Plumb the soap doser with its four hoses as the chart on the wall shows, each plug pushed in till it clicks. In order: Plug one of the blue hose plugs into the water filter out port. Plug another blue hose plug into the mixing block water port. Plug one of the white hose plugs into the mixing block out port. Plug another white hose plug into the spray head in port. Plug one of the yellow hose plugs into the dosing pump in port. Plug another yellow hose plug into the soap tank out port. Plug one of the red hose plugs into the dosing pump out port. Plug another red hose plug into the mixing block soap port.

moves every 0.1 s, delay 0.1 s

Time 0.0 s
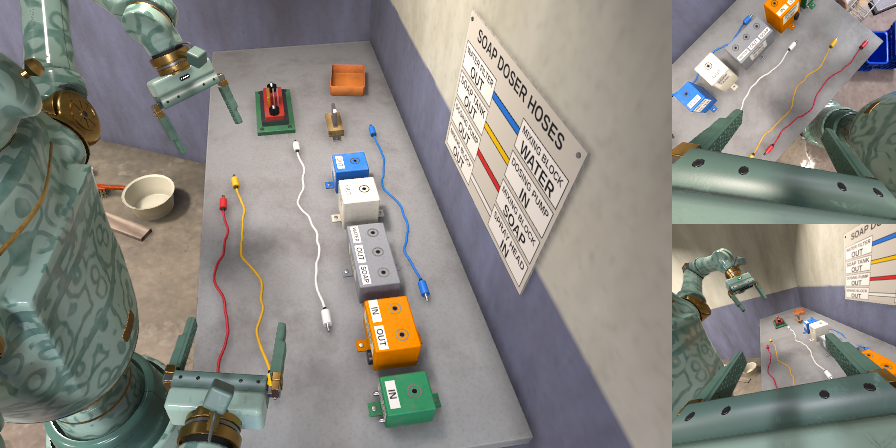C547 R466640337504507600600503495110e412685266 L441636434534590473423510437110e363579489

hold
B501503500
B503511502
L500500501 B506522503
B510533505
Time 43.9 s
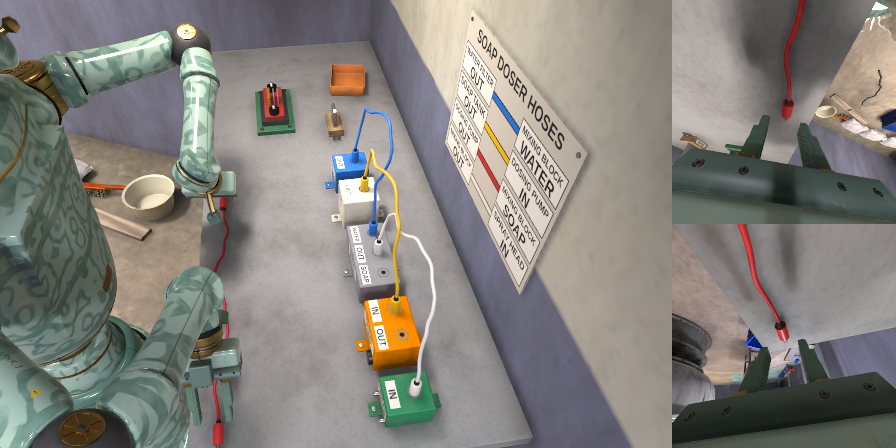C547 R449697326508584446599500515039e437624289 L430697458498584554400500496037e421620493

R501520494 L498520507
R501522493499500500500 L498521507501500500500
R500517494 L498517505
R500510497 L499510503
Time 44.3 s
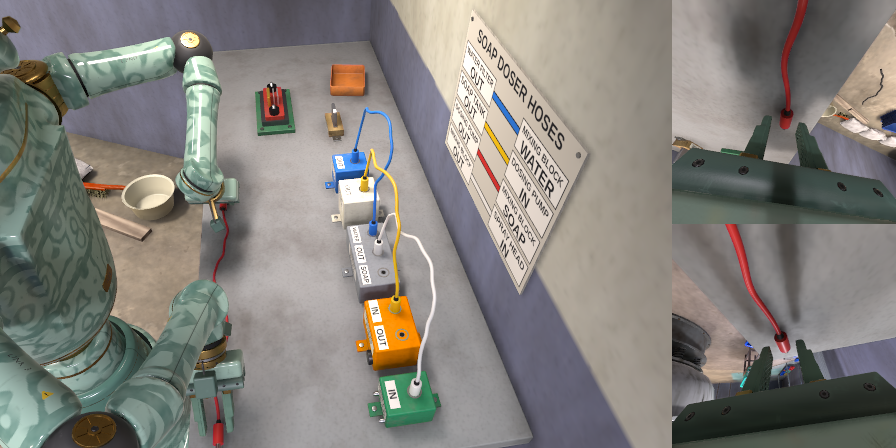C547 R450706323508583444599501515033e437629289 L430705461497583556400500495035e421625493

R500504499 L500504501
R499502499 L500501501
hold
R499501499500500500500
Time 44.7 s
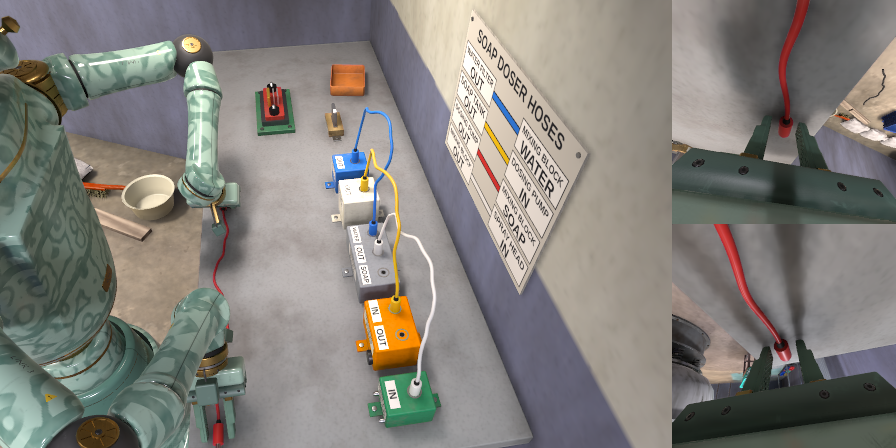C547 R450707323508583444599500515034e437629289 L430707462498583556400500496035e421626493

R499501499500500500466 L500500500500500500465
hold
hold
hold
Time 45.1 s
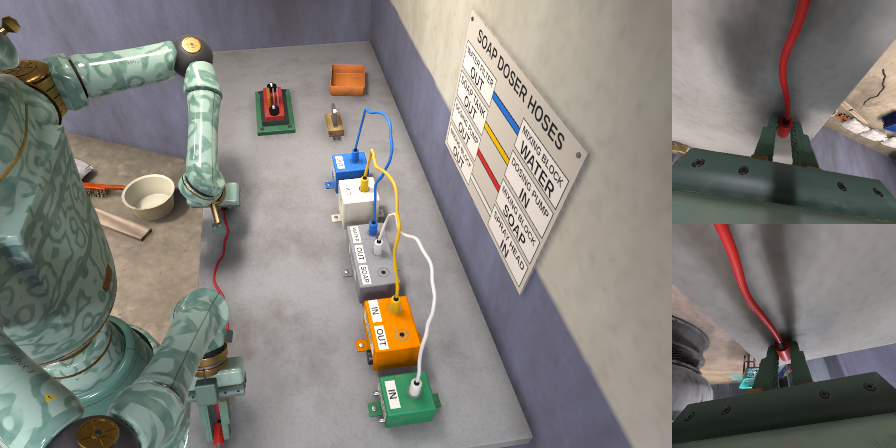C547 R450707323509583445599500515016e437629289 L430707462497583556400500496016e421626493

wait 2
R499494499501500500500 L499490499499500499500
R500485500504500499500 L500479498497500497500
R503471502510501496500 L506465494491499493500
R508462505516501493500 L513457488486499489500
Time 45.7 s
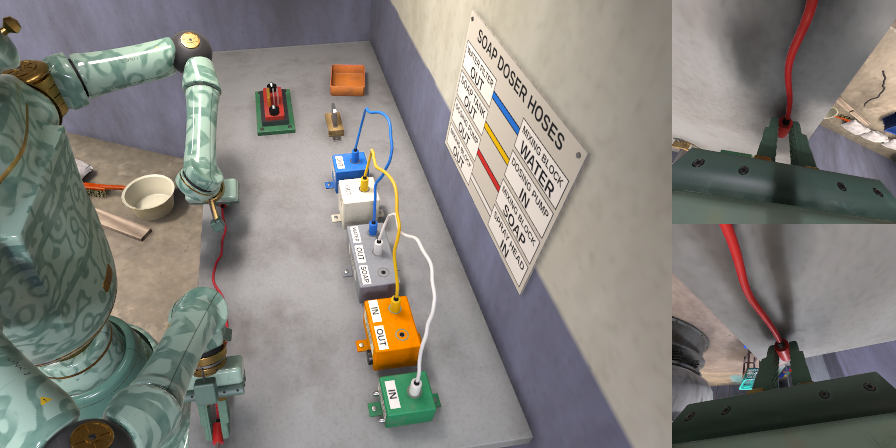C547 R450703323510585448599498515016e434626284 L430701461500585553400503496016e418621497

R517460511521502491500 L524460478482498486500
R527464516523503490500 L535468469480497485500
R536472520524504490500 L545478463478495484500
R541479523524505490500 L548486460478494484500
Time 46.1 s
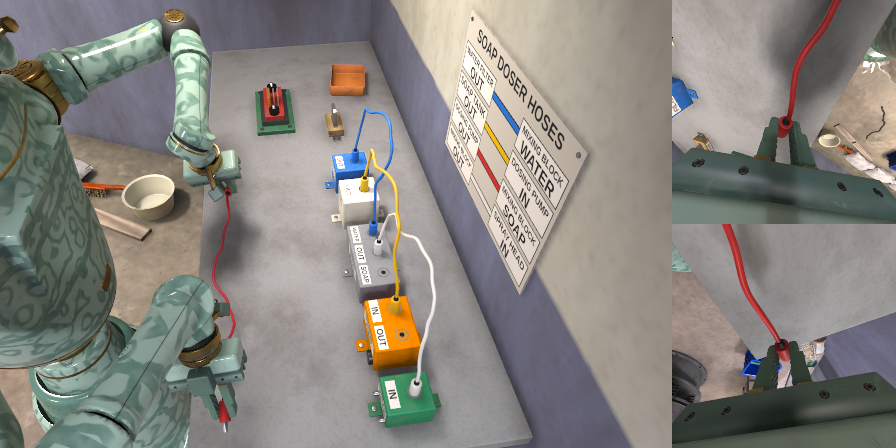C547 R459687328520595475598481508016e424622273 L442686451517594529403521488016e414618502

R542485524525507490500 L548489460477493484500
R543487524525508490500 L547489460477493484500
R543488524525509491500 L548490460477491485500
R543488524525509492500 L549490460477490486500
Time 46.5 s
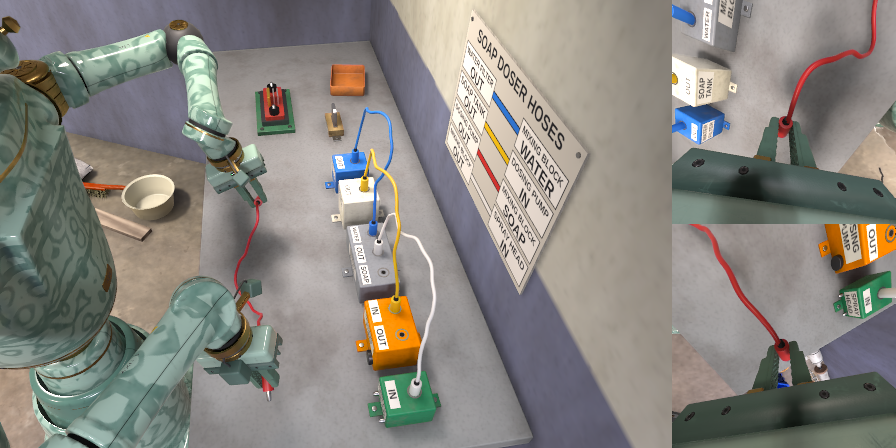C547 R477681338532594507594468489016e422626272 L462681434536593502412535469016e416626500

R544489523525510493500 L549491461477489487500
R544490523525511493500 L548491461477488487500
R543491522525513494500 L547491462477487488500
R543492522525513496500 L547492463476486490500
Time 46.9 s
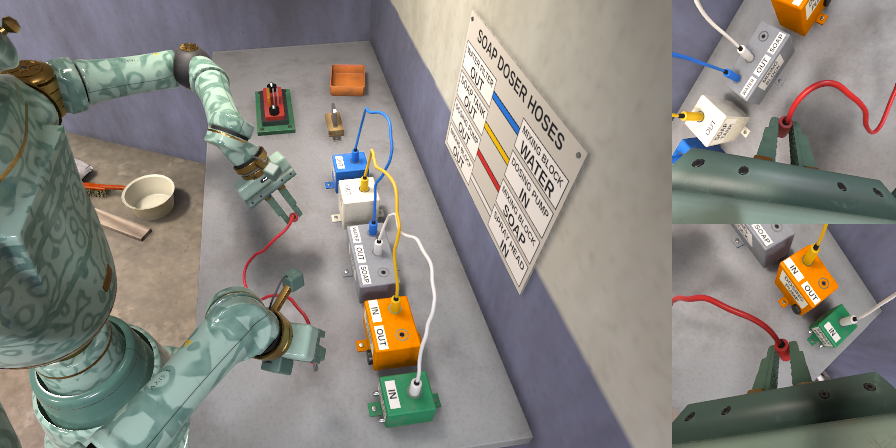C547 R495676348544584533588468464016e424632275 L483677418554582481425536444016e420637491

R544495521524514497500 L549494465476485491500
R545498519524514498500 L551497468477485492500
R545501517523514499500e514518520 L554502474477485494500e508523463
R544504515522514500500 L555507482478485495500e506520462
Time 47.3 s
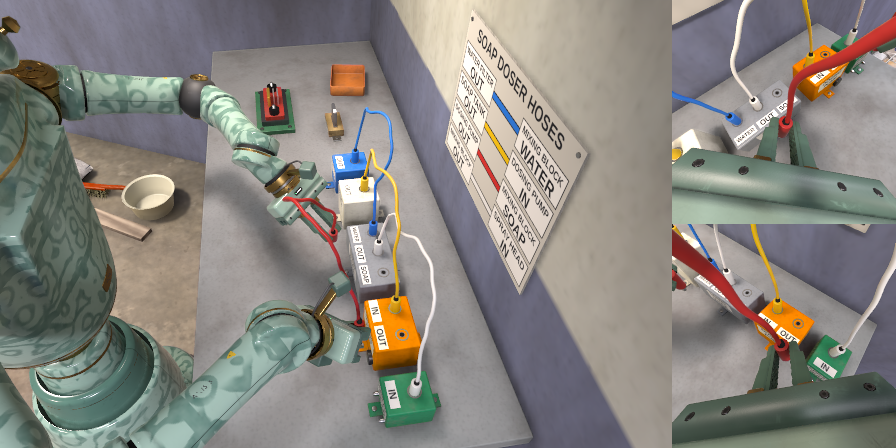C547 R514674356554567550577483439016e430639282 L504675404568567469443520420016e424648477

R539507513518512501500 L550510490482487496500
R532508510513509501500 L540512495487490497500
R520506507507505501500 L525510498492494499500
R509503505502502500500 L512506499
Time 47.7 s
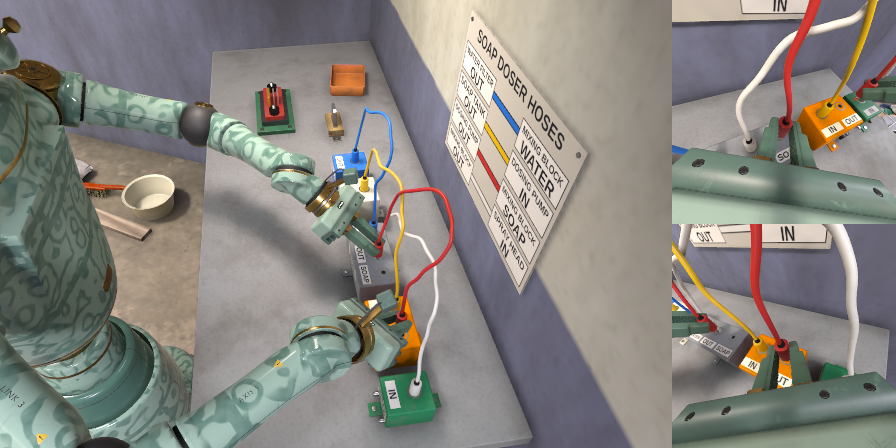C547 R530675361562555556567501426016e435645291 L523678400576556466458502409016e426652464

R502502503 L504503499
R500501502 L501501500
L500500500
hold
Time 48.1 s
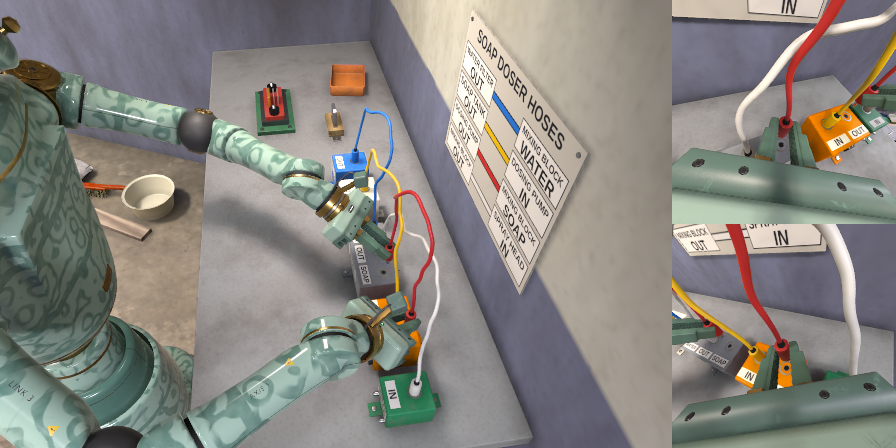C547 R531676362562555556566501425016e436645292 L526680400576555466459501409016e426652462

hold
hold
hold
R497504501501500499500 L497504499500500499500
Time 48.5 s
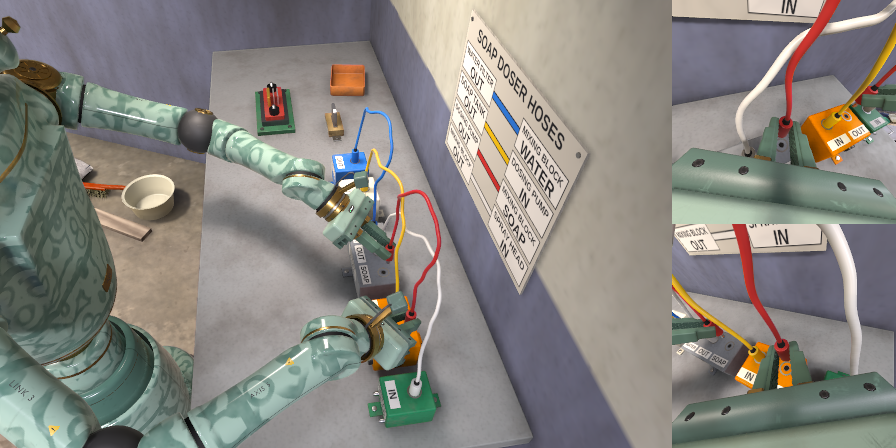C547 R531676362562555556566501425016e436645292 L526680400576555466459501409016e426652462

R494508501 L494508497499500499500
R493510501 L494509497
R495510501 L496509498
R497510501 L497509500
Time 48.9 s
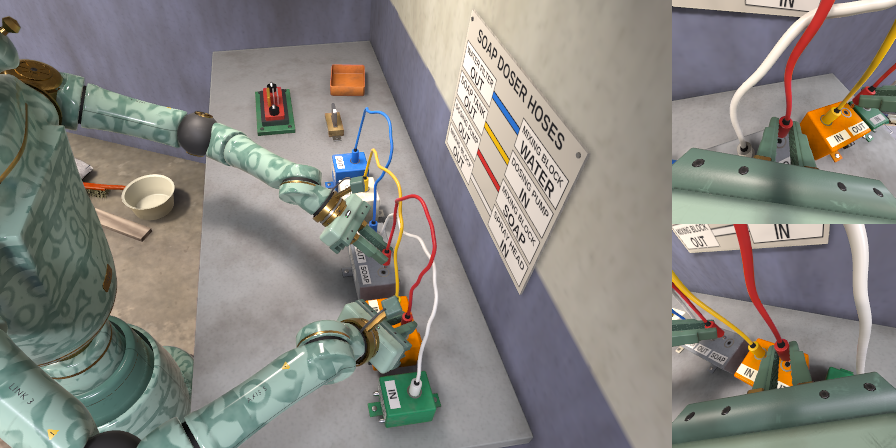C547 R530679362563554556566501425016e434647291 L524682399576554465459500409016e425655462

R499509501 L499509500
R499508501 L500508500
R499510500 L499509500
R499511500 L499511500501500501500
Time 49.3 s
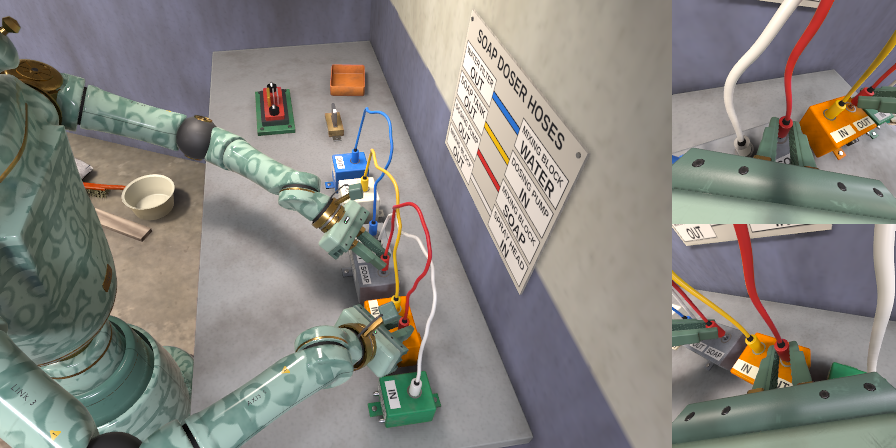C547 R529683362563554556566501425016e434649292 L524687399576554465459500409016e424657462

R499514500499500502500 L500514500
R499518500498500503500 L500516500501500503500
R499520500497500504500 L500518500501500504500
R499524500496500505500 L500523500502500506500
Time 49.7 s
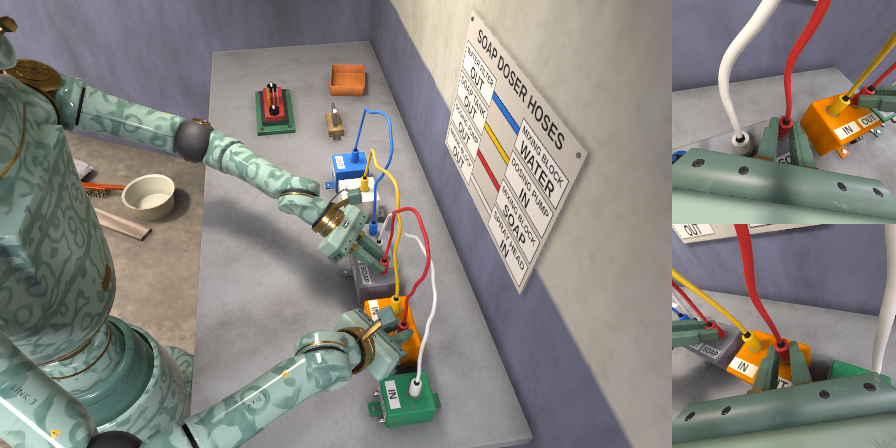C547 R529685362564553556566500425016e434651293 L524689399577554465458501409016e424658460

R500527500 L500525500
R499525500497499506500 L500524500502500506500
R499525500497499506500 L500523500
R499517500498500504500 L500515501501499504500
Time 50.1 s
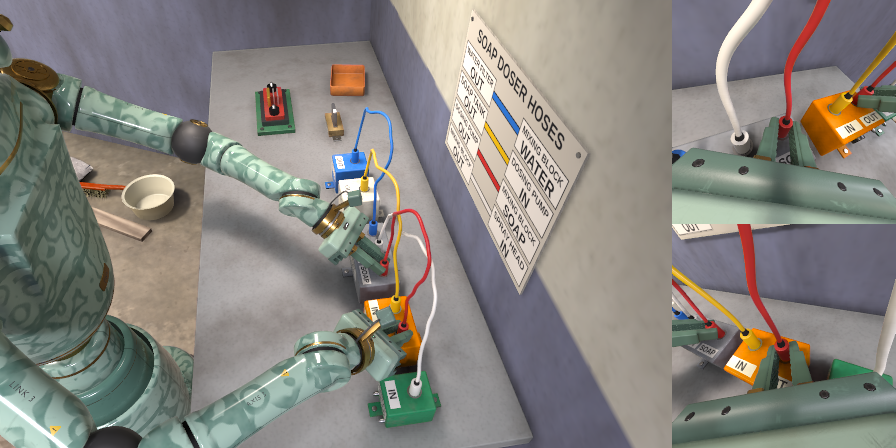C547 R529687362563554556566500425016e434651294 L524690399577554465458501409016e424658459

R499509500500500502500 L499508501500499502500
R499507500 L499506501500500502500
hold
hold
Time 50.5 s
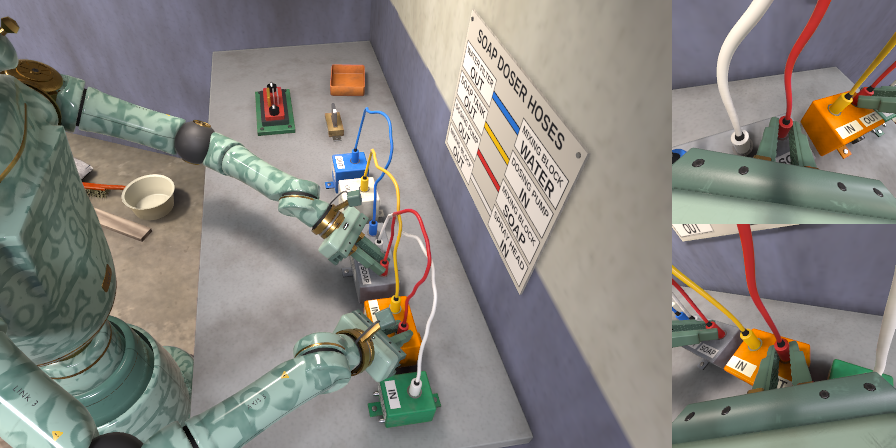C547 R529687362564553556566500425016e434651292 L524690399577553465459501409016e423659461

R499503500500500502500 L500503500501500501500
R499500500500500501516 L500500500500500500516
hold
hold
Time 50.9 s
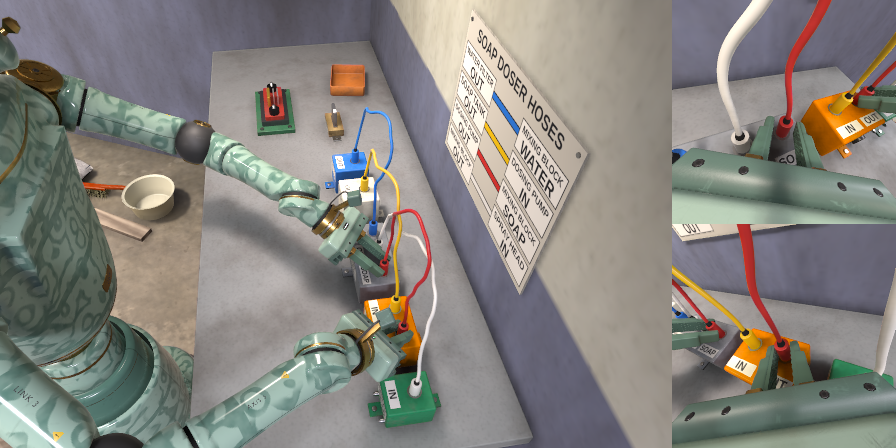C547 R529687362564553556566500425032e433651292 L524690399577553465459500409032e423659461

hold
R499499499 L498499500
R494498495 L492498503
R487496489 L484497506501500501500
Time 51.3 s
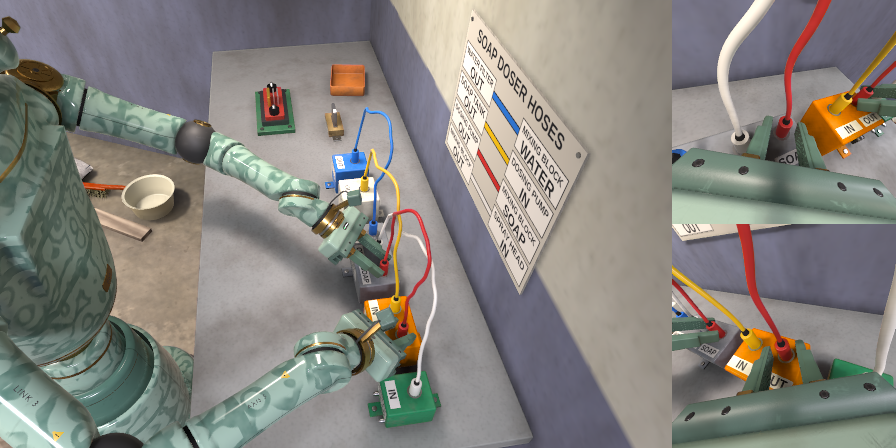C547 R529686362563553556566500425032e433651292 L523690399577553465459501409032e423659461

R475492482498500502500 L472491510502500503500e494497531
R466488477496500505508 L461486512502500505508e496487540
R461483476494500507500 L455481513503500508500e497480539
R459480478493499508509 L454478510505500510511
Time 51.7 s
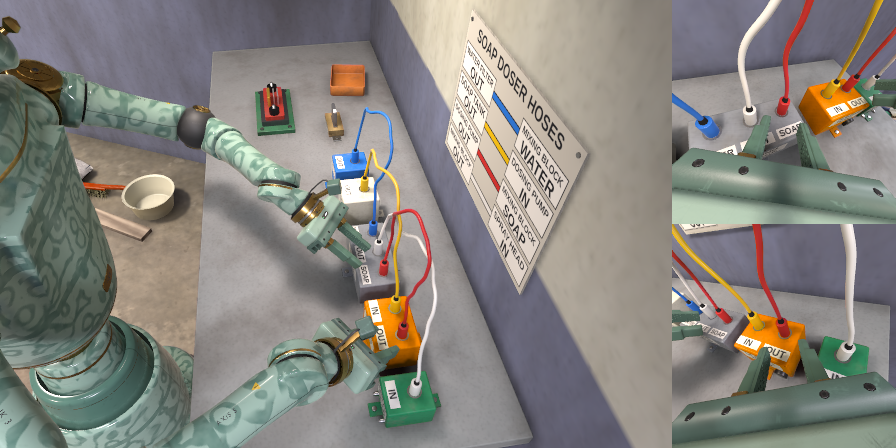C547 R516682353560560553565500424040e425645279 L508684404573559467459501409040e421656477

R458478480492499509500 L454474507505500512500
R458477482492499510508 L455473505505500512508e504467520
R459476483492499510500 L456472505505501511500e505464517
R461477484492499509503 L458474505505501511504
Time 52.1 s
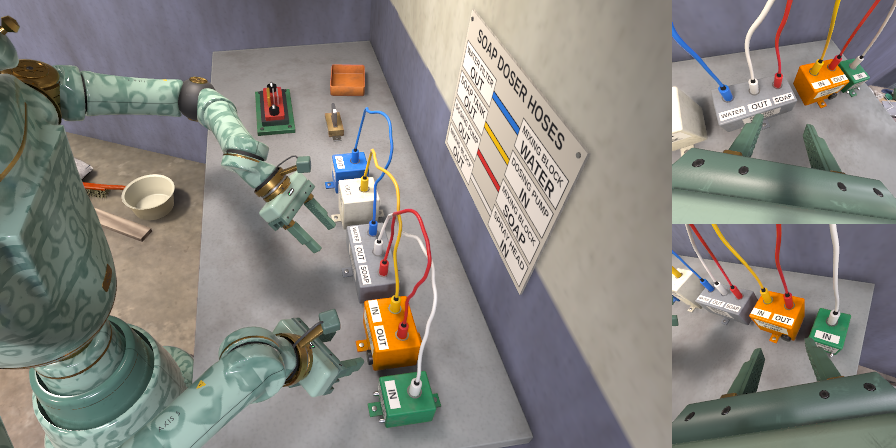C547 R501673345553571547566500425057e419637271 L492675406565571471459501409056e421647484

R469483487494500507500 L467480504504500509500
R480489492496500505500 L479486502502500506500
R490495497 L490494501501500504500
R497497499
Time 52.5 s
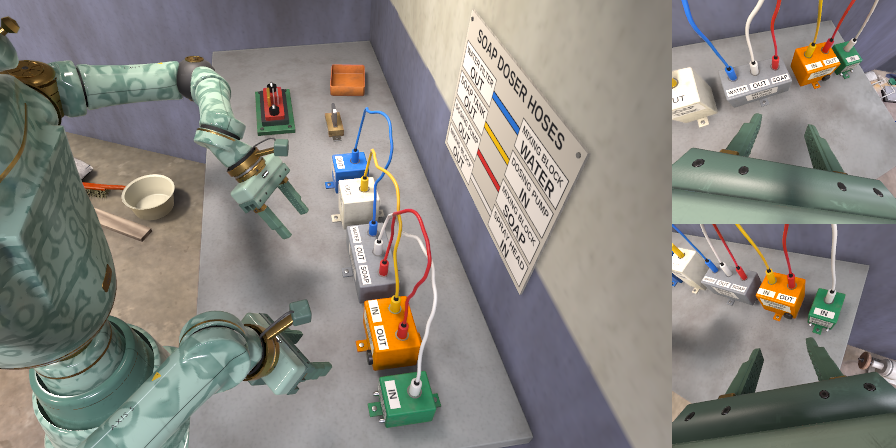C547 R489667341547579541566500425060e413631266 L480667408557578475459500409060e422636488

L499500500
hold
hold
hold
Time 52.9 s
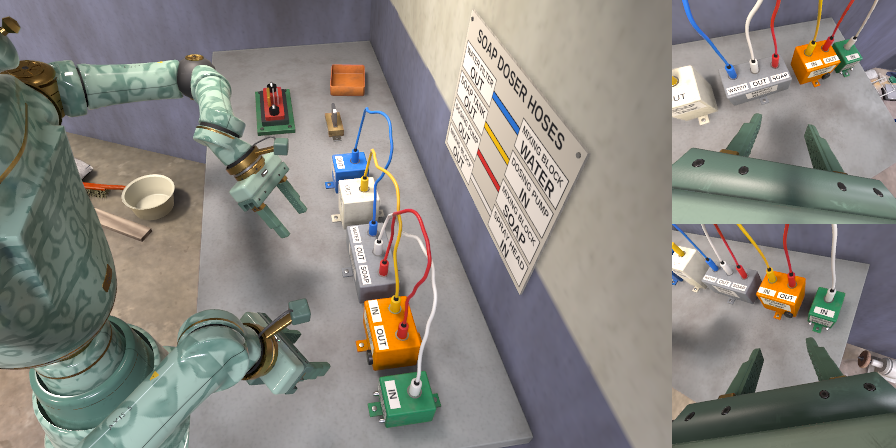C547 R489667340546579541566500425060e413631266 L479667408556579475459500409060e423636488

hold
hold
hold
hold
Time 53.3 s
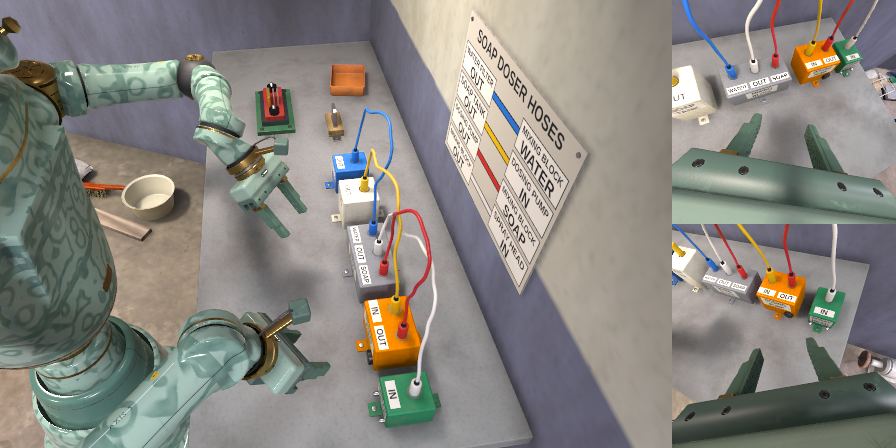C547 R489667340546579541566500425060e413631266 L479667408556579475459500409060e423636488

hold
hold
hold
hold
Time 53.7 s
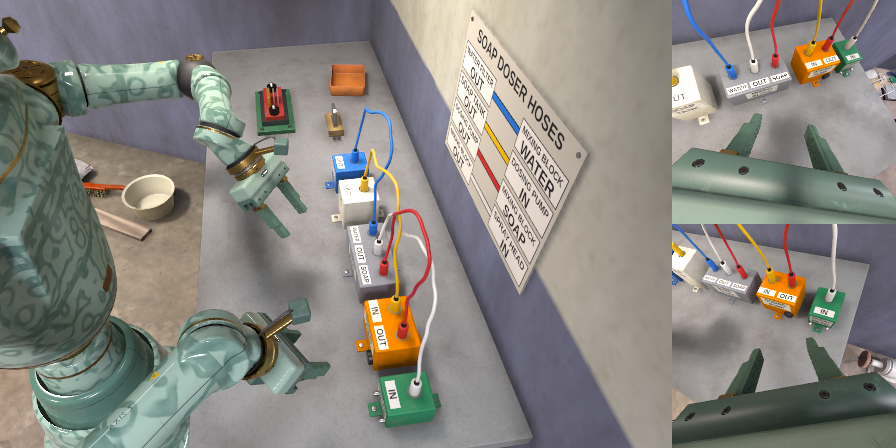C547 R489667340546579541566500425060e413631266 L479667408556579475459500409060e423636488

done
